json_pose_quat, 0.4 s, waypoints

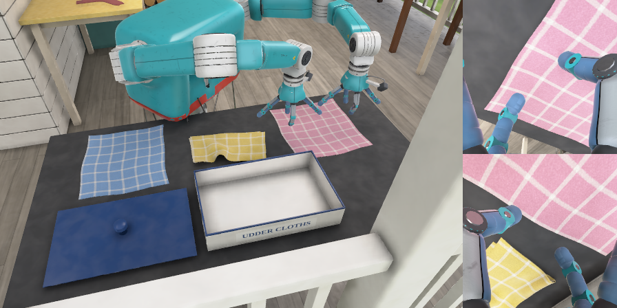R 430 0 67, 1 -1 -100, 60 -80 1, 48, tips 0 -31 123, 96 0 109, 0 31 123, -96 0 109. L 566 158 67, 0 0 -100, 60 -80 0, 48, tips 0 31 123, 95 0 110, 0 -31 123, -96 0 109. Base. Camera 786 -804 719, -43 59 -69, 82 57 -3
{"right": {"position": [0.430, 0.000, 0.067], "rotation": [0.003, 0.949, 0.316, 0.002], "gripper": 0.048, "thumb": [0.000, -0.031, 0.123], "index": [0.096, 0.000, 0.109], "middle": [0.000, 0.031, 0.123], "ring": [-0.096, 0.000, 0.109]}, "left": {"position": [0.566, 0.158, 0.067], "rotation": [0.000, -0.949, -0.314, 0.000], "gripper": 0.048, "thumb": [0.000, 0.031, 0.123], "index": [0.095, 0.000, 0.110], "middle": [0.000, -0.031, 0.123], "ring": [-0.096, 0.000, 0.109]}, "base": [0.000, 0.000, 0.000]}

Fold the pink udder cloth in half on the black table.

{"right": {"position": [0.431, -0.002, 0.034], "middle": [0.000, 0.030, 0.123], "ring": [-0.096, 0.000, 0.108]}, "left": {"position": [0.564, 0.160, 0.034], "thumb": [0.000, 0.030, 0.123], "index": [0.096, 0.000, 0.108], "ring": [-0.095, 0.000, 0.109]}}
